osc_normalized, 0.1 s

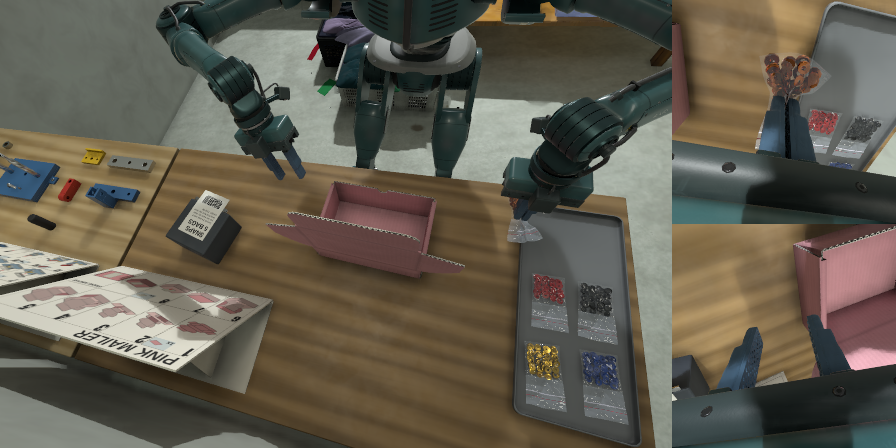R 458 -187 147, 21 30 -93, -4 95 30, 44. L 457 269 133, 5 1 -100, 2 100 1, 2. Base. Camera 781 97 702, -37 -25 -90, -27 95 -16

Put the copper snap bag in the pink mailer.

[0.000, 0.000, 0.000, 0.000, 0.000, 0.000, 0.20, 0.026, -0.171, 0.015, 0.006, -0.015, 0.002, 0.97, 0.000, 0.000, 0.000]
